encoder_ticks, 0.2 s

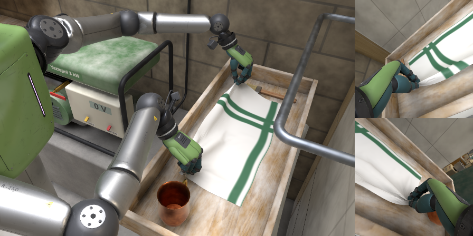R joints 74 -2 -89 92 38 -101 102, 487 128 950, -1 0 -100, 98 -22 -1, 0, tips 15 40 125, 25 51 126, 5 53 125, -10 43 56, -22 42 51. L joints 46 70 -39 73 86 -59 -20, 580 555 983, 0 0 -100, -98 22 0, 0, tips 14 -40 126, 23 -50 126, 8 -52 126, -10 -42 56, -22 -42 51. Camera 591 -405 1627, -19 72 -67, 97 26 1
2886,2028,1030,3097,2480,897,3208,0,15,40,125,25,51,126,5,53,125,-10,43,56,-22,42,51,2568,2847,1605,2879,3028,1382,1825,0,14,-40,126,23,-50,126,8,-52,126,-10,-42,56,-22,-42,51

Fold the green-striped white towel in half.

2964,2032,1041,3118,2559,880,3216,0,17,60,117,21,41,122,5,44,121,-10,43,56,-22,42,51,2618,2853,1612,2890,3018,1325,1844,0,17,-62,118,21,-40,122,6,-42,121,-10,-43,56,-22,-42,51
